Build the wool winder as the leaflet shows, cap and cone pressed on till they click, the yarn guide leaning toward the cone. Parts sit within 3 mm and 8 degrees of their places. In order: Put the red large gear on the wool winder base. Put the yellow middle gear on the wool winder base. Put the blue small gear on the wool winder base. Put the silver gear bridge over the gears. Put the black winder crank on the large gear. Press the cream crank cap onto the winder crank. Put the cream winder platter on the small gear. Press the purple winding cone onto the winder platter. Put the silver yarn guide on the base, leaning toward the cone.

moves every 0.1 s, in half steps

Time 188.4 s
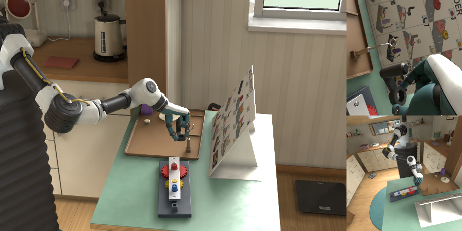C530 R507744646522592467587497549018t514522624i515565625m507545562r490544555l478542550e417696590

R498506484500500500500 B511523481
B505510491
R499506480
hold
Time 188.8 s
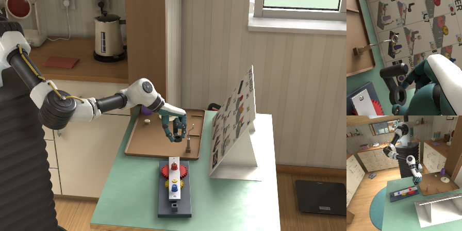C530 R505745644521592467588497547018t514522624i515565625m507545562r490544555l478542550e412695593

hold
R492500500
hold
hold
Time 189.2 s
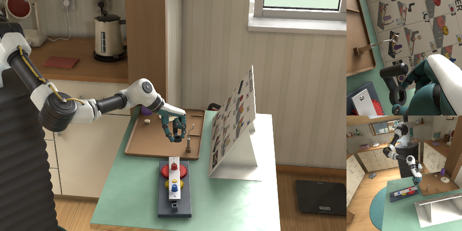C530 R504745645521592466588497547018t514522624i515565625m507545562r490544555l478542550e412695593

hold
R500502488
hold
hold
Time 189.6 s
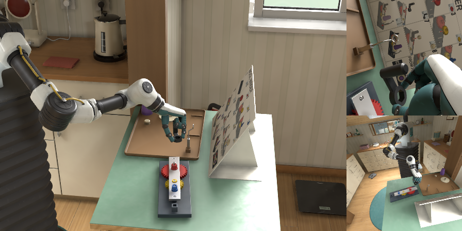C530 R505745644521592467588497547018t514522624i515565625m507545562r490544555l478542550e412695593

R504502488500502500500
R516502484500504500500
R533504473500508500500
R541504461502512500500
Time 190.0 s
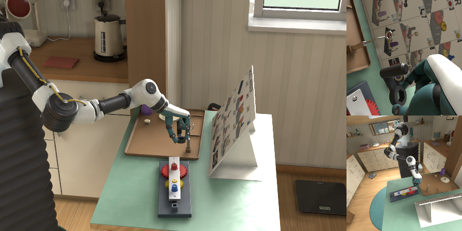C530 R509745642520592466590497544018t514522624i515565625m507545562r490544555l478542550e413697595

R518508443500518498500
R484512432500518498500t502517496i502484495
R456528439500514498500t502514497i502487496
R449542460t502516497i502486496
